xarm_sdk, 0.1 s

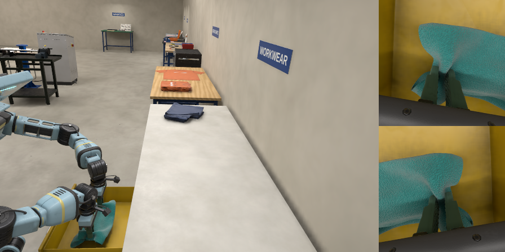R 575 -92 726, 0 0 -100, -2 -100 0, 12. L 576 95 727, 0 0 -100, -1 -100 0, 12. Base. Camera 874 -981 1614, 10 91 -39, 99 -9 5
right.set_servo_cartesian([574.6, -92.3, 726.2, -179.8, -0.3, -1.1])
right.set_gripper_position(90)
left.set_servo_cartesian([575.9, 95.1, 726.6, -179.7, 0.1, -0.6])
left.set_gripper_position(93)
base.move(0.0, 0.0, 0.0)

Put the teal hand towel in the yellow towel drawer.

right.set_servo_cartesian([571.2, -92.5, 708.4, -180.0, -0.3, -1.0])
right.set_gripper_position(46)
left.set_servo_cartesian([573.2, 96.0, 708.8, -179.6, 0.1, -0.6])
left.set_gripper_position(52)
base.move(-0.1, 0.0, 0.0)
